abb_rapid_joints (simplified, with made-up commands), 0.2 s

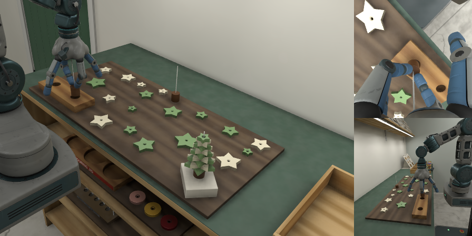R joints -79 70 -9 131 1 58 -81, 343 203 97, 0 -1 -100, 1 100 -1, 11, tips 0 -14 156, 98 0 156, 0 15 157, -98 0 156. Torso joints 564. Base. Camera -202 -710 639, 64 54 -54, 67 -74 6
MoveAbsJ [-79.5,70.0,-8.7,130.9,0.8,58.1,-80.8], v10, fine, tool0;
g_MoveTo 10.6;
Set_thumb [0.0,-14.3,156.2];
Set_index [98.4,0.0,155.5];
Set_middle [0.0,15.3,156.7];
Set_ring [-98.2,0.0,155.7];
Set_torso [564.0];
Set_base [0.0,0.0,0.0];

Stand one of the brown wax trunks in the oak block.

MoveAbsJ [-79.6,69.3,-8.0,130.9,-0.1,57.1,-79.4], v50, fine, tool0;
g_MoveTo 0.0;
Set_thumb [0.0,-0.9,148.8];
Set_index [98.8,0.0,155.3];
Set_middle [0.0,-6.3,144.1];
Set_ring [-98.3,0.0,155.6];
